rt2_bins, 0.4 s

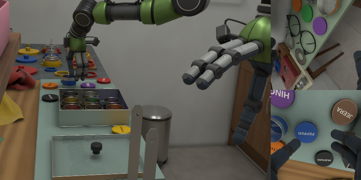R 498 -518 90, 0 1 -100, -36 93 1, 51, tips 0 -35 146, 12 33 147, -12 33 147. L 369 360 286, 62 31 -72, -65 -31 -69, 126, tips 0 75 145, 12 -74 147, -12 -74 147. Base. Camera 600 806 457, -23 -93 -30, -97 22 7

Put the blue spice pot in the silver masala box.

0 138 75 129 129 128 104 152 128 128 128 128 128 128 128 128 128 128 127 128 128 128 128 0 128 128 128 128 128 128 128 128 128 128 128 128
